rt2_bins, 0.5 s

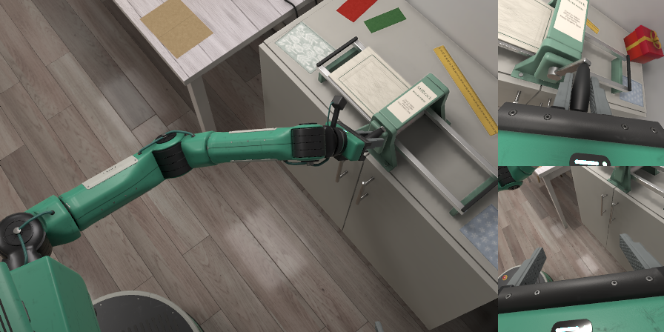R 630 -219 1072, 22 81 -54, 97 -25 1, 110. L 908 162 976, 82 -4 -57, 22 -89 39, 24. Camera 483 -274 2151, 10 39 -92, 92 -40 -7

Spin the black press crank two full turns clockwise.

0 128 125 128 128 128 128 0 136 92 56 128 128 127 212
